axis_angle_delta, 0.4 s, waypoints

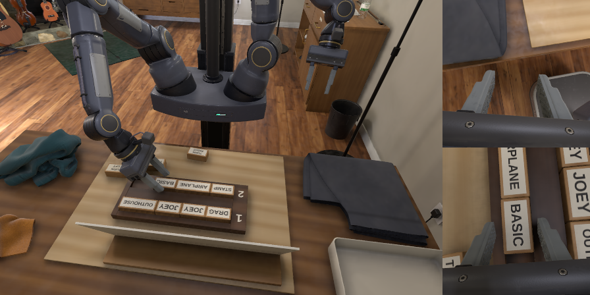R 519 -73 56, 0 55 -84, 100 0 -1, 50. L 228 370 230, 50 -13 -86, -26 -97 0, 50. Base. Camera 972 143 629, -73 -7 -68, -12 99 2

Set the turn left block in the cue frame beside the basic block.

right position: -1.5 -6.8 2.9; rotation: -0.06 -0.33 0.94 0.5
left position: 0.0 0.0 0.0; rotation: -0.73 -0.68 -0.01 0.1
base: 0.0 0.0 0.0
